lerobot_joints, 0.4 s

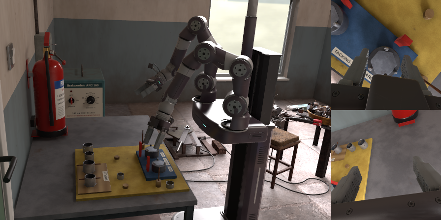R joints 32 -9 32 139 -56 -47 -151, 402 -243 232, 83 20 -52, 13 -98 -17, 94. L joints -31 -1 61 95 -66 26 121, 405 82 86, 40 22 -89, 49 -87 0, 61. Torso joints 624. Base. Camera 740 1513 760, -25 -91 -33, -97 25 5
{"right_j1.pos": 32.1, "right_j2.pos": -9.5, "right_j3.pos": 32.3, "right_j4.pos": 139.2, "right_j5.pos": -56.2, "right_j6.pos": -47.1, "right_j7.pos": -151.1, "right_grip.pos": 100, "left_j1.pos": -31.4, "left_j2.pos": -1.0, "left_j3.pos": 60.9, "left_j4.pos": 94.8, "left_j5.pos": -65.6, "left_j6.pos": 25.8, "left_j7.pos": 121.4, "left_grip.pos": 65, "t1.pos": 623.8, "forward.pos": 0.0, "left.pos": 0.0, "turn_left.pos": 0.0}

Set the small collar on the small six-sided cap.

{"right_j1.pos": 32.0, "right_j2.pos": -9.5, "right_j3.pos": 32.3, "right_j4.pos": 139.2, "right_j5.pos": -56.2, "right_j6.pos": -47.1, "right_j7.pos": -151.1, "right_grip.pos": 100, "left_j1.pos": -21.5, "left_j2.pos": 0.8, "left_j3.pos": 50.6, "left_j4.pos": 97.5, "left_j5.pos": -60.4, "left_j6.pos": 24.8, "left_j7.pos": 105.8, "left_grip.pos": 63, "t1.pos": 623.7, "forward.pos": -0.1, "left.pos": -0.2, "turn_left.pos": 0.0}
